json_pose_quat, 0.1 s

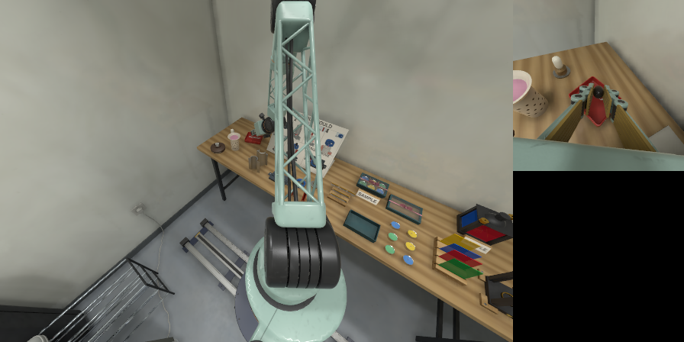R 654 -657 846, 66 -33 -67, -49 -87 -5, 24. Camera 27 148 1587, 40 -52 -75, -79 -61 0
{"arm": {"position": [0.654, -0.657, 0.846], "rotation": [0.079, 0.882, -0.242, 0.396], "gripper": 0.024}}

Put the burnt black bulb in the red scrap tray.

{"arm": {"position": [0.655, -0.658, 0.830], "rotation": [0.079, 0.882, -0.243, 0.395], "gripper": 0.015}}
